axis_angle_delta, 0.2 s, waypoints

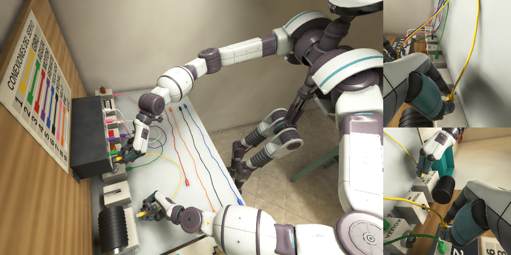R 833 330 201, 71 28 -65, -34 94 4, 2, tips 22 42 153, 24 74 156, 9 55 81. L 725 504 52, 73 24 -64, -35 94 -5, 2, tips 21 -41 153, 24 -73 155, 9 -55 81. Base. Camera 647 699 869, -12 -64 -76, -99 2 14

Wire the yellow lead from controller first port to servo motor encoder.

right position: 0.0 0.0 0.0; gripper: 0.0; thumb: 0.1 0.6 -0.1; index: 0.1 -0.7 -0.2; middle: 0.0 0.0 0.0
left position: 0.0 0.1 0.0; gripper: 0.0; thumb: 0.1 -0.6 -0.2; index: 0.1 0.7 -0.2; middle: 0.0 0.0 0.0
base: 0.0 0.0 0.0
